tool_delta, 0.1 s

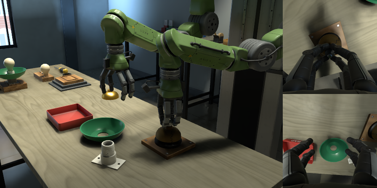R -93 341 981, 0 100 0, 72 0 -69, 89, tips 18 -52 146, 18 53 147, -18 53 147, -18 -53 147. L 88 390 829, 0 100 -1, -24 1 97, 0, tips 19 7 148, 18 -9 148, -18 -8 148, -18 8 148. Base. Camera 480, 0 33 94, 100 0 0

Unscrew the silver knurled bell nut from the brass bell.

R500500500500500500501t500500500i500500500m500500500r500500500 L500500501500500463500t499494496i500510495m500508495r500491495 B500500500
